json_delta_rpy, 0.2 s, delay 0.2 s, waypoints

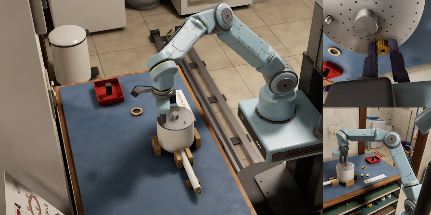R 584 208 1035, 0 0 -100, 25 97 0, 16. Camera 911 1550 2172, -18 -76 -62, -97 26 -3

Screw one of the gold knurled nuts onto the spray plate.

{"arm": {"position": {"x": -3.8, "y": 3.3, "z": -0.1}, "rotation": {"roll": 0.0, "pitch": 0.1, "yaw": -42.3}, "grip": 0.00}}
